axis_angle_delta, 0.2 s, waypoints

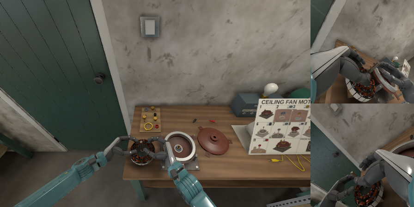R 402 29 126, 34 93 -14, 94 -34 0, 34, tips 15 22 124, 21 71 125, 5 71 125. L 414 98 94, 0 -99 -13, -100 0 0, 34, tips 15 -22 124, 21 -71 125, 5 -71 125. Base. Head 0 43. Camera 137 0 631, 73 0 -68, 0 -100 0

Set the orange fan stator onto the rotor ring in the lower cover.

right position: 0.5 1.6 -0.2; rotation: -0.23 0.20 -0.95 0.2; gripper: 3.4; thumb: 0.0 0.0 0.0; index: 0.0 0.0 0.0; middle: 0.0 0.0 0.0
left position: 0.0 -1.5 -0.3; rotation: 0.66 0.35 0.66 0.1; gripper: 3.4; thumb: 0.0 0.0 0.0; index: 0.0 0.1 0.0; middle: 0.0 0.0 0.0
head: -0.1 -0.1
